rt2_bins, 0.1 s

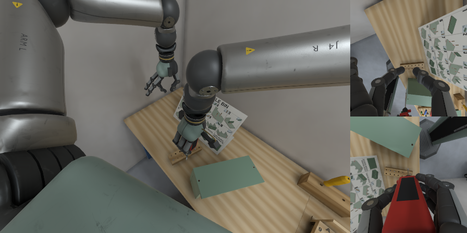R 354 85 343, -2 0 -100, -92 38 2, 35, tips 0 -27 144, 23 24 146, 0 26 146, -23 23 146. L 563 281 377, -1 0 -100, 67 -74 0, 16, tips 0 18 145, 23 -102 129, 0 -16 147, -23 -102 129. Base. Camera 126 35 774, 57 27 -77, 43 -90 0

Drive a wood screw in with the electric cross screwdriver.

0 119 115 140 128 128 128 214 128 128 128 128 128 128 128 128 128 128 128 128 128 128 128 128 128 128 222 128 128 128 128 128 128 128 128 128 128 128 128 128 128 128
